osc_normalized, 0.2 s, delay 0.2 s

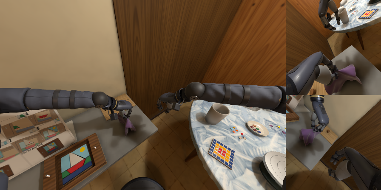R 483 -124 174, 0 0 -100, 70 71 0, 21, tips 15 29 124, 24 64 125, 6 64 125, -10 40 66, -22 39 60. L 475 91 124, 1 -1 -100, -58 82 -1, 0, tips 16 -32 124, 22 -46 124, 7 -45 124, -10 -43 56, -22 -42 51. Base. Camera 133 -1 615, 73 0 -68, -1 -100 0

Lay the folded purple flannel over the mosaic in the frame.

[0.000, 0.000, 0.000, 0.000, 0.000, 0.000, 0.57, 0.000, 0.000, 0.000, 0.000, 0.000, 0.000, 0.000, 0.000, 0.000, 0.000, 0.000, 0.000, 0.000, 0.000, 0.000, -0.005, 0.009, 0.163, 0.000, 0.000, 0.000, 1.00, 0.000, 0.000, 0.000, 0.000, 0.000, 0.000, 0.000, 0.000, 0.000, 0.000, 0.000, 0.000, 0.000, 0.000, 0.000, 0.000, 0.000, 0.000]
